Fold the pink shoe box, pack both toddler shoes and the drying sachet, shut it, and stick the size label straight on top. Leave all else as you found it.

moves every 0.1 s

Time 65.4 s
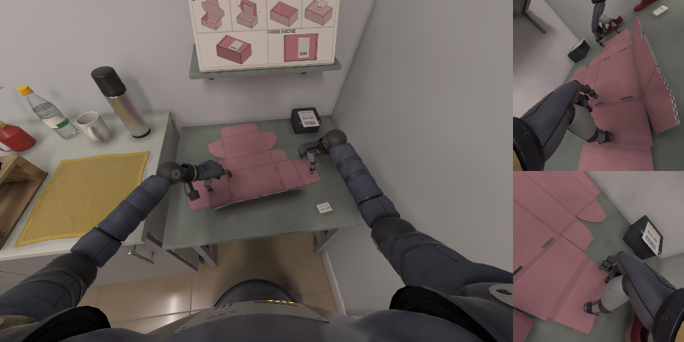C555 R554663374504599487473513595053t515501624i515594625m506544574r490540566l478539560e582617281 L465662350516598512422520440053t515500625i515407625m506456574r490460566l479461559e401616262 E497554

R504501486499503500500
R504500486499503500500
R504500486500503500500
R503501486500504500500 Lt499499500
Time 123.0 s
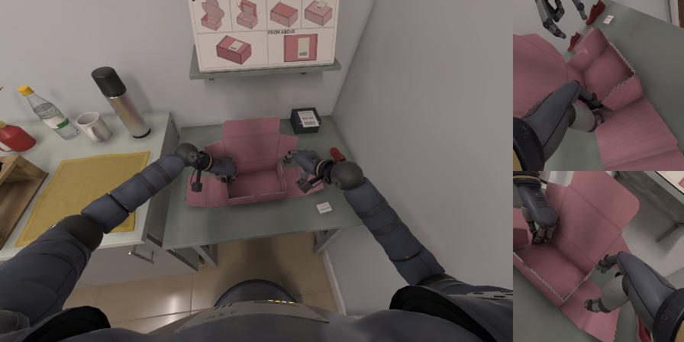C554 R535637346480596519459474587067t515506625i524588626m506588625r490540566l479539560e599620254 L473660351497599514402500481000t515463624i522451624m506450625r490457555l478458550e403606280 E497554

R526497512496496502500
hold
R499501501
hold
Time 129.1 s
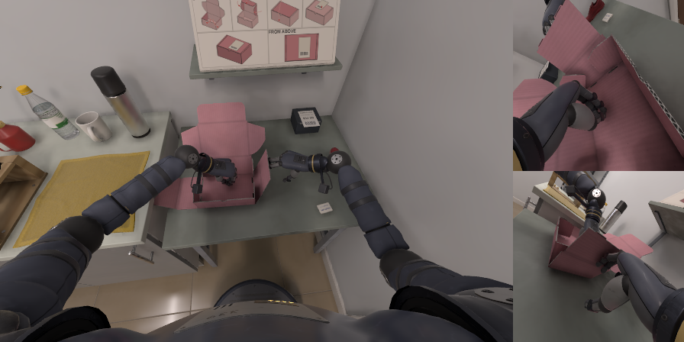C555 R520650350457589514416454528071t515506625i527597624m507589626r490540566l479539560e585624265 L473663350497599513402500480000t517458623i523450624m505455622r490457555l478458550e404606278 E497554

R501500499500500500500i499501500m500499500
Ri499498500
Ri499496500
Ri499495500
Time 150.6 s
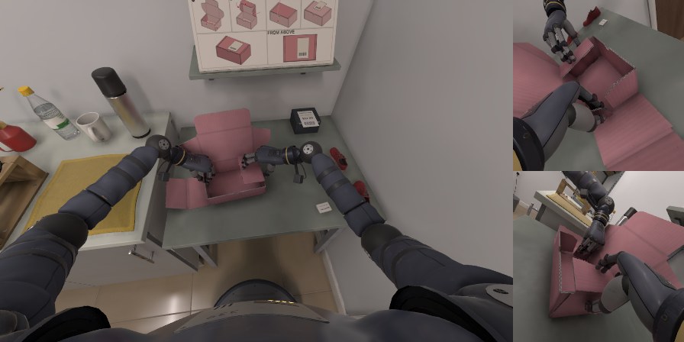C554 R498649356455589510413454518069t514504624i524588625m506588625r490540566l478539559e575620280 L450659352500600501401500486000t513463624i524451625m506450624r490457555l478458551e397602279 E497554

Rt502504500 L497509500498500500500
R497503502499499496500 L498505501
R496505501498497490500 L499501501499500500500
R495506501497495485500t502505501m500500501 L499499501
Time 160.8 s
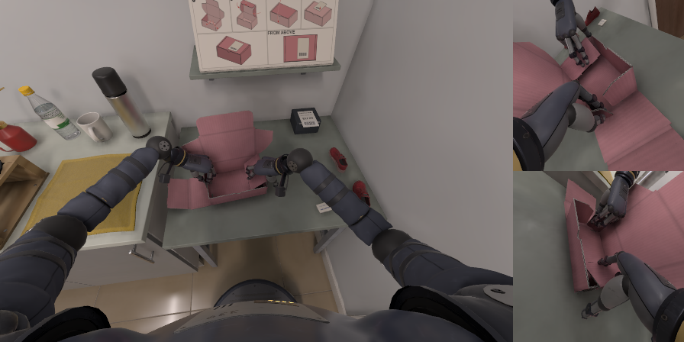C554 R507655348502599513409496541096t515490624i524604625m506611625r490540567l479539560e581620277 L451659352500600504401501487000t513463624i523451625m507449624r490457555l478458551e397602279 E497554

R499504499500511499500m500496500r500500499
R497504498500514499500m500495501
R494504497500516498500m499495501
R492504497500518498500
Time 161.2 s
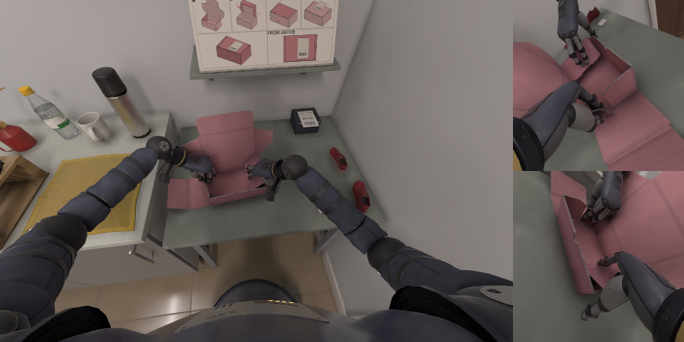C554 R505656346506599513419497559096t515488623i523602626m507610625r490540566l479539560e578624272 L451659352500600504401500487000t513463624i523451625m507449624r490457555l478458551e397602279 E497554

R492503496500519498500m499494501
R492503497501519498500r501500500
R491503499500519499500m499494502e481507492
R491503501500519499500m498493502e486502502
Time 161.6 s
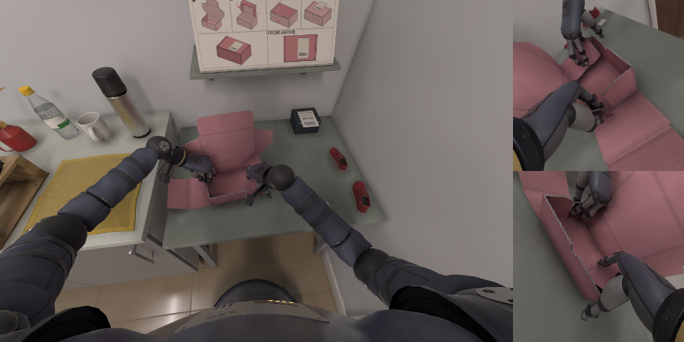C554 R502656343511599512439497579096t515488623i523602626m507609625r490540566l479539560e569628268 L451659352500600504401500487000t513463624i523451625m507449624r490457555l478458551e397602279 E497554

R490503504500519498500e487499509
R490503508499518499500m497494501e485498511
R493503512499513499500e486497510
R496504513499507499500
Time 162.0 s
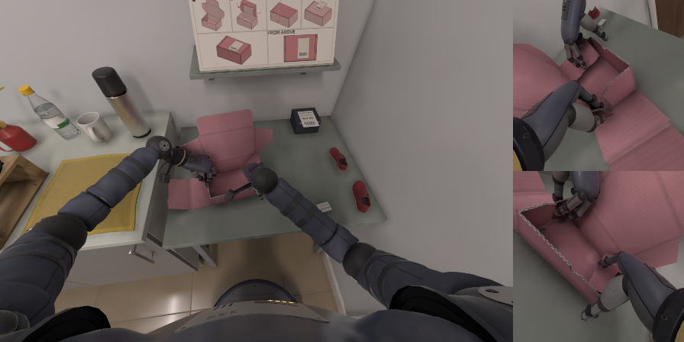C554 R498656345514598510460497591096t515488623i523602626m507604626r491540566l479539560e564627272 L451659352500600504401500487000t513463624i523451625m507449624r490457555l478458551e397602279 E497554

R498504514499504499500m497498500
R499504513499503499500m497499500
R500504510m497501500
R500504506499501500500m498502500
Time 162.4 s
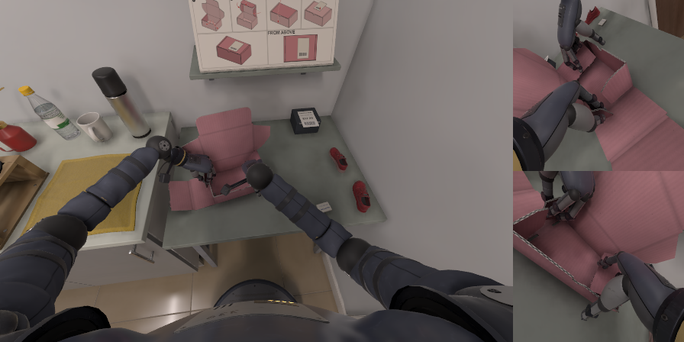C554 R497656349515598510463497593096t515488623i523602626m506602625r491540566l479539560e561626274 L451659352500600504401501486000t513463624i523451625m507449624r490457555l478458551e397602279 E497554

Rm498503500
Rm498504500
R501503504
Rm498504500
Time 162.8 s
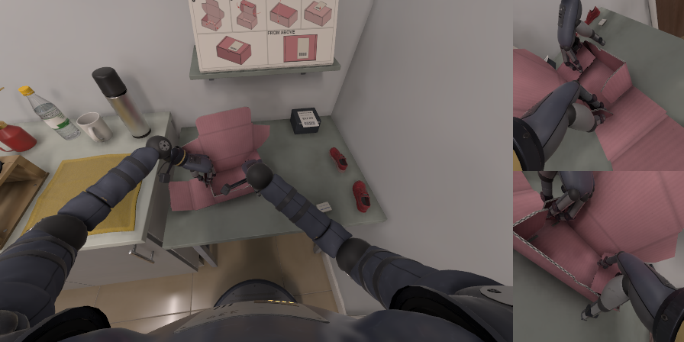C554 R497656349515598510463496593096t515488623i523602626m506604625r491540566l479539560e560626274 L451659352500600504401500486000t513463624i523451625m507449624r490457555l478458551e397602279 E497554

Rm499504500
hold
Rm499503500
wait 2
Rm499502500
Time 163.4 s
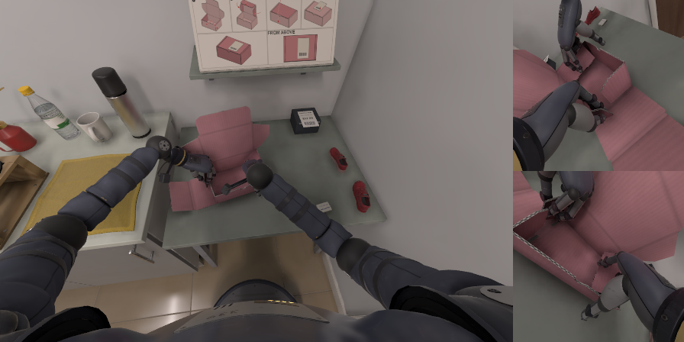C554 R497656349515598509464497593096t515488623i523602626m506607626r491540566l479539560e560626274 L451659352500600504401501486000t513463624i523451625m507449624r490457555l478458551e397602279 E497554

hold
hold
Rm500502500
hold
Rm500501500
hold
hold
Rm499500499
hold
hold
Rm499499500
Rm499499501
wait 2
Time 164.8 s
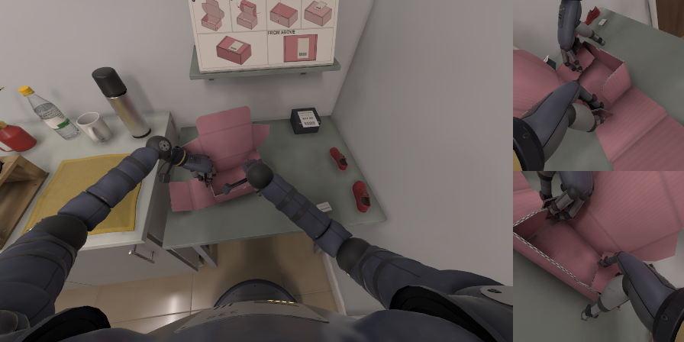C554 R497656349515598509463497593096t515488623i523602626m507607625r491540566l479539560e560626274 L451659352500600504401501486000t513463624i523451625m507449624r490457555l478458551e397602279 E497554

Rm499498501
hold
hold
Rm498498500
hold
hold
hold
hold
Rm499497501
hold
hold
hold
hold
hold
Rm499497501
hold
Rm499496501
hold
hold
Rm499496500
hold
hold
hold
hold
Rm499497501
hold
hold
hold
hold
hold
hold
hold
hold
Rm499498501
hold
hold
hold
hold
Rm499498500
hold
hold
hold
hold
hold
hold
hold
hold
hold
hold
hold
Rm499499501
hold
hold
hold
Rm499499500
hold
hold
hold
hold
Rm499499500
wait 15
Rm499499501
hold
hold
hold
hold
hold
hold
hold
hold
Rm499500500
hold
hold
hold
hold
Rm499499500
hold
hold
hold
hold
hold
hold
hold
hold
hold
hold
hold
hold
hold
hold
Rm499500500
hold
hold
hold
hold
hold
hold
hold
hold
hold
hold
Rm499499501
hold
hold
hold
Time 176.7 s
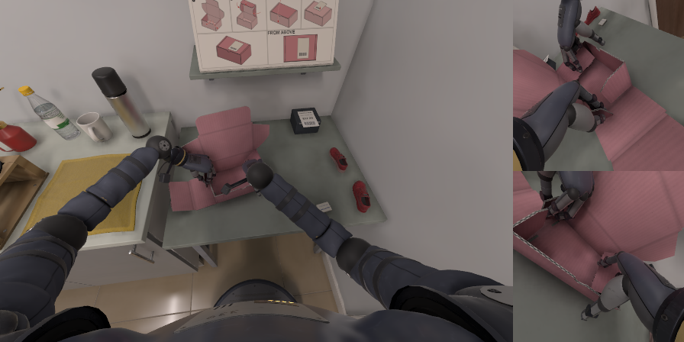C554 R497656349515598509463497593096t515488623i523602626m506606625r491540566l479539560e560626274 L451659352500600503401501486000t513463624i523451625m507449624r490457555l478458551e397602279 E497554

hold
hold
hold
Rm499500500
hold
hold
hold
hold
hold
hold
hold
Rm499499500
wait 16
Re502498504
Re511493513
Re518487521
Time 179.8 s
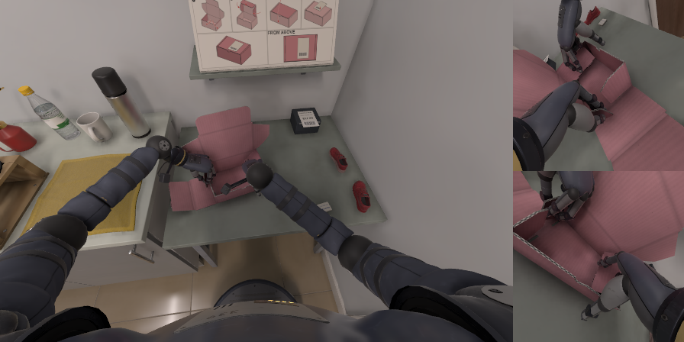C554 R497656349515598509463497593096t515488623i523602626m506606625r491540566l479539560e563625276 L451659352500600504401501486000t513463624i523451625m507449624r490457555l478458551e397602279 E497554

Re519484523
Re517482524
Re516481524
Re511486517
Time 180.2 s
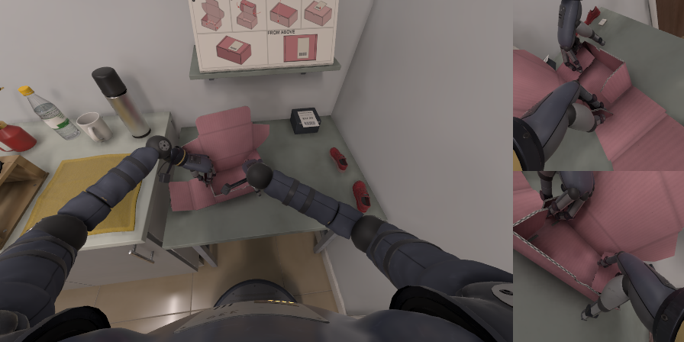C554 R497656349515598510463497593096t515488623i523602626m506606625r491540566l479539560e571617286 L451659352500600503401501486000t513463624i523451625m507449624r490457555l478458551e397602279 E497554

hold
hold
hold
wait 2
Rt500511501i500496500m500493500 L497516500t505478491i497511495m499508496
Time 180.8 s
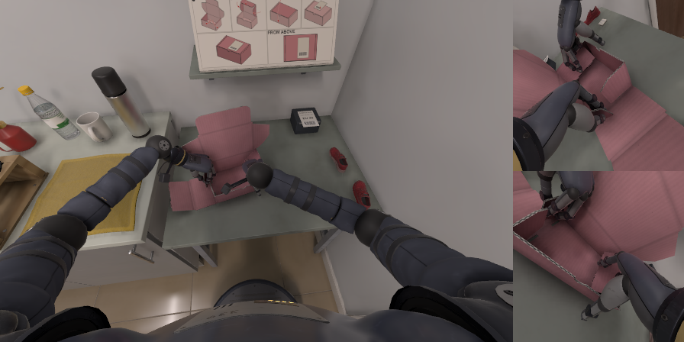C554 R497656349515598509463497593096t515488623i523602626m506606625r491540566l479539560e572616288 L451659352500600503401500486000t513463624i523451625m507449624r490457555l478458551e397602279 E497554

Rt500517501i500490500m500488500 L497518500t506468484i496516492m498513493
Rt500514501m500487500 Lt506467483i496517492
Rt500506500i500495498m499488500 Lm498513493
Rt500502500i500500499m499494500
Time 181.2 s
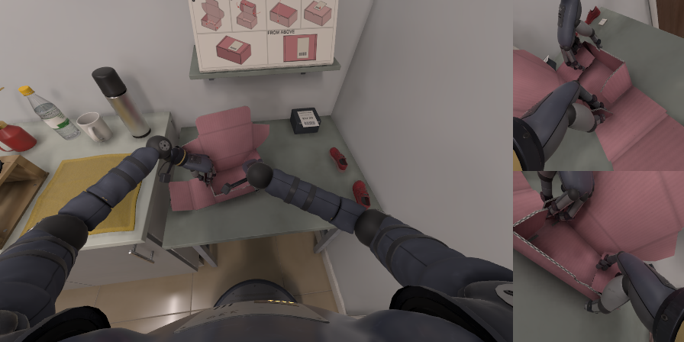C554 R497656349515598509463497593074t515504624i523591626m507595625r491540566l479539560e572616288 L451659352500600504401501486000t513462624i523451625m507450623r490457554l478458551e397602279 E497554

Ri500498500m499494501
Rt500505500i500499500m499498500
Rt500509500i500497500m500496500r499500498l500500498
Rt500511500i500496500m499495500r500500497l501500497
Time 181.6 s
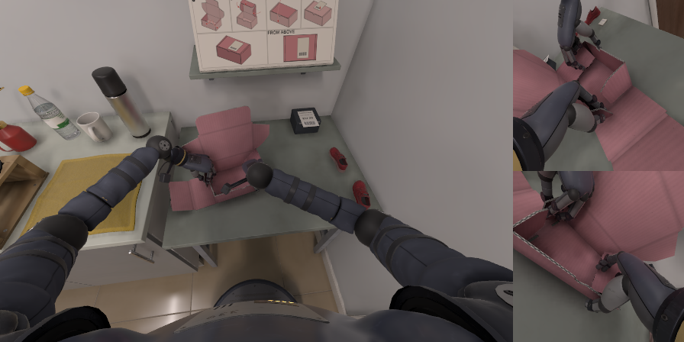C554 R497656349515598509463497593066t515509624i523589625m507592625r490540566l479539559e572616288 L451659352500600504401501486000t513462623i523452625m505450623r490457554l478458551e397602279 E497554

Rt500496500i500499500m499496500r500500501l500500501
Rr500500502l500500502
hold
Rm499497501
